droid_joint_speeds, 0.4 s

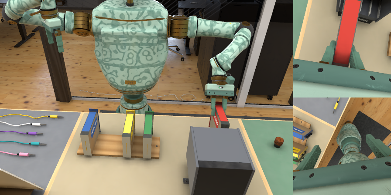R joints 136 74 -88 133 -111 143 -121, 298 -305 355, 0 -1 -100, -76 -64 0, 110. L joints 106 90 -112 127 -141 61 -148, 468 401 141, 58 -2 -81, -1 -100 1, 32. Torso joints 356. Base. Camera 1268 129 757, -82 -3 -56, -4 100 1

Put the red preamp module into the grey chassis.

[0.00, 0.00, 0.00, 0.00, 0.00, 0.00, 0.01, 0.00, -0.02, 0.02, -0.01, -0.03, 0.02, -0.06, -0.03, 0.80, 0.000, 0.000, 0.000, 0.000]
